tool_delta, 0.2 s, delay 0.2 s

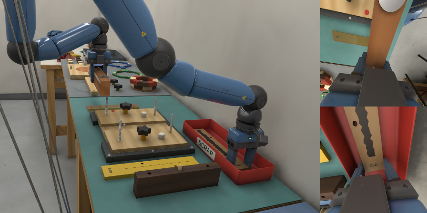R 290 439 760, 0 100 0, 93 0 36, 55. L -239 317 1180, 0 100 0, -94 0 -35, 40. Base. Camera 1326, 3 33 94, 100 -10 0

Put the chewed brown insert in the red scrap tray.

R500500500500500500519 L500500498500500500487 B500500500
